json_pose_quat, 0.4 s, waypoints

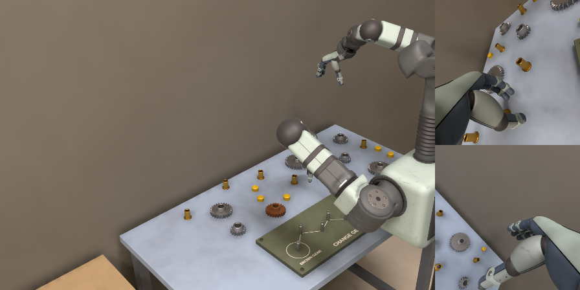R 538 -165 400, 0 0 -100, 100 0 0, 81, tips 13 -10 103, 18 89 104, 3 90 105, -11 90 102. L 515 -54 57, 0 0 -100, -66 75 0, 34, tips 12 -16 105, 20 -63 105, 5 -62 105, -8 -34 56. Base. Camera -586 1197 1209, 68 -52 -52, -63 -77 -6
{"right": {"position": [0.538, -0.165, 0.400], "rotation": [0.001, -0.707, -0.707, 0.001], "gripper": 0.081, "thumb": [0.013, -0.010, 0.103], "index": [0.018, 0.089, 0.104], "middle": [0.003, 0.090, 0.105], "ring": [-0.011, 0.090, 0.102]}, "left": {"position": [0.515, -0.054, 0.057], "rotation": [0.001, 0.355, -0.935, -0.001], "gripper": 0.034, "thumb": [0.012, -0.016, 0.105], "index": [0.020, -0.063, 0.105], "middle": [0.005, -0.062, 0.105], "ring": [-0.008, -0.034, 0.056]}, "base": [0.000, 0.000, 0.000]}

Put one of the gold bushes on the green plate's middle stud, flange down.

{"right": {"position": [0.537, -0.165, 0.400], "rotation": [0.000, -0.707, -0.707, 0.001]}, "left": {"position": [0.572, -0.041, 0.063], "rotation": [0.001, 0.245, -0.969, 0.000], "thumb": [0.012, -0.015, 0.104], "index": [0.020, -0.062, 0.105], "middle": [0.005, -0.063, 0.105], "ring": [-0.008, -0.034, 0.055]}}
